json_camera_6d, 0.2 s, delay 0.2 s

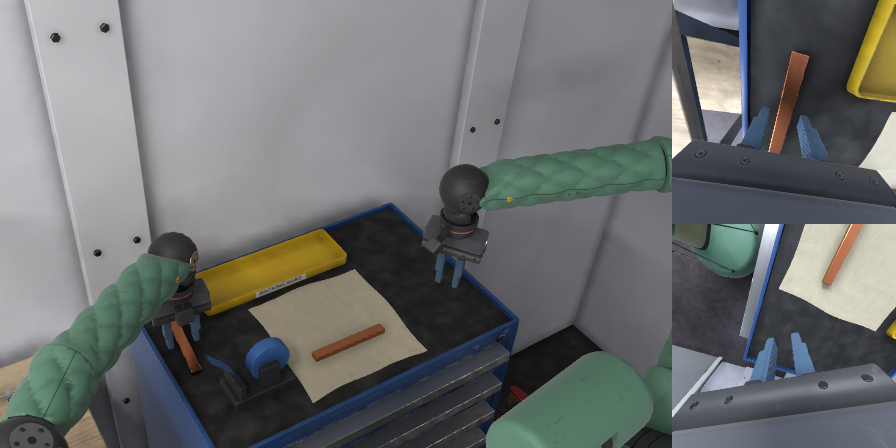R 214 102 1489, -5 78 62, -91 -29 29, 22. L -297 219 1508, -4 78 63, 89 -26 38, 40. Base. Camera 1148, 4 -78 -62
{"right": {"position": [0.214, 0.102, 1.489], "rotation": [-0.405, 0.553, -0.728, -0.913, -0.288, 0.289], "gripper": 0.022}, "left": {"position": [-0.297, 0.219, 1.508], "rotation": [-0.453, -0.574, 0.682, 0.891, -0.256, 0.376], "gripper": 0.040}, "base": [0.000, 0.000, 0.000]}

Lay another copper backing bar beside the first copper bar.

{"right": {"position": [0.253, 0.085, 1.485], "rotation": [-0.849, 0.303, -0.434, -0.527, -0.551, 0.647], "gripper": 0.022}, "left": {"position": [-0.297, 0.225, 1.512], "rotation": [-0.453, -0.573, 0.683, 0.891, -0.251, 0.379], "gripper": 0.000}, "base": [0.000, 0.000, 0.000]}
